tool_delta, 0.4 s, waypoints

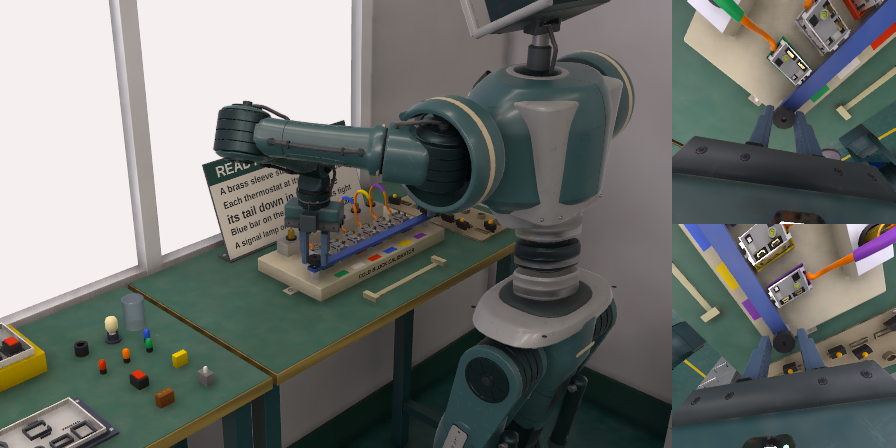R 206 777 1774, 0 100 0, -48 0 88, 36. L -43 777 1520, 0 100 0, 97 0 -25, 29. Base. Camera 849, 0 42 91, 100 0 0

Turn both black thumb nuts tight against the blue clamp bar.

R500500500500500499500 L500500500500500499515
